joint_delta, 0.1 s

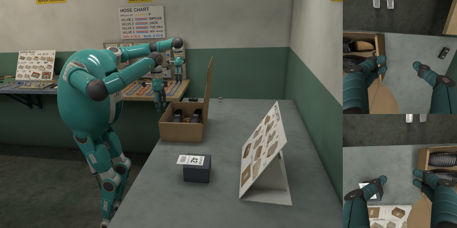R joints 73 63 -42 99 88 -107 -42, 474 -265 251, 2 1 -100, -1 100 1, 52, tips 0 -35 145, 12 34 146, -12 34 147. L joints 77 69 -50 100 92 -101 -41, 468 273 247, 2 -1 -100, -1 100 -1, 53, tips 0 36 146, 12 -35 147, -12 -34 147. Torso joints 482. Base. Camera 847 -1531 735, -23 90 -37, 97 22 -6

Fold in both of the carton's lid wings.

R474477508481482492487500t500501500i500500500m500500499 L463471523480477483489501t500500500i500500501m500500500 T504 B500500500
